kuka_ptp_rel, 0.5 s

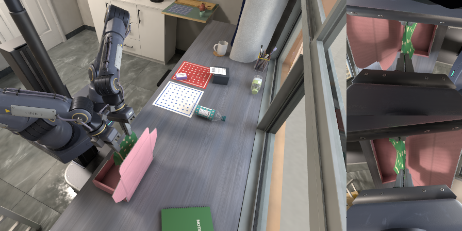R joints 23 11 49 114 -35 52 -53, 419 -130 232, 30 12 -95, 95 6 31, 3. L joints -26 29 25 102 -42 58 -18, 412 -43 233, 30 -9 -95, -95 -6 -30, 2. Torso joints 477. Base. Camera 781 -393 891, -28 60 -75, 89 46 4

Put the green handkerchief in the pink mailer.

R: PTP_REL {A1 2.81, A2 -1.74, A3 -0.72, A4 0.43, A5 1.68, A6 -2.27, A7 -4.56}
R: GRIP(5.7)
L: PTP_REL {A1 -2.10, A2 1.78, A3 -0.51, A4 -1.46, A5 -1.97, A6 -0.05, A7 2.23}
L: GRIP(5.1)
